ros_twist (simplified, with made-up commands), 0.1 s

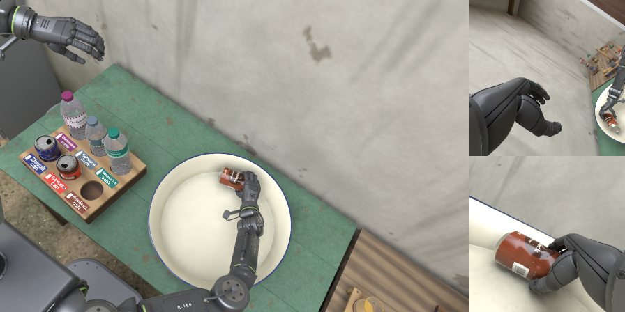R 684 -241 35, 46 48 -74, 77 20 61, 59, tips 16 6 105, 18 77 105, 3 78 106, -11 75 102, -23 74 92. L 472 150 541, 43 -45 -79, -27 77 -58, 45, tips 13 -10 104, 17 -69 105, 3 -68 105, -10 -68 102, -23 -70 92. Base. Camera 137 -333 1119, 49 14 -86, 54 -82 18

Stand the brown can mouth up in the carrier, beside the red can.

right_twist: {linear: {x: -0.013, y: 0.018, z: 0.191}, angular: {x: -0.04, y: -0.12, z: 0.09}}
right_gripper: {position: 0.044}
right_thumb: {thumb_x: 0.000, thumb_y: 0.000, thumb_z: 0.000}
right_index: {index_x: 0.000, index_y: 0.000, index_z: 0.000}
right_middle: {middle_x: 0.000, middle_y: 0.000, middle_z: 0.000}
right_ring: {ring_x: 0.000, ring_y: 0.000, ring_z: 0.000}
right_little: {little_x: 0.000, little_y: 0.000, little_z: 0.000}
left_twist: {linear: {x: 0.008, y: -0.002, z: -0.003}, angular: {x: 0.00, y: 0.00, z: 0.00}}
left_gripper: {position: 0.045}
left_thumb: {thumb_x: 0.000, thumb_y: 0.000, thumb_z: 0.000}
left_index: {index_x: 0.000, index_y: 0.000, index_z: 0.000}
left_middle: {middle_x: 0.000, middle_y: 0.000, middle_z: 0.000}
left_ring: {ring_x: 0.000, ring_y: 0.000, ring_z: 0.000}
left_little: {little_x: 0.000, little_y: 0.000, little_z: 0.000}
cmd_vel: {linear: {x: 0.000, y: 0.000}, angular: {z: 0.00}}
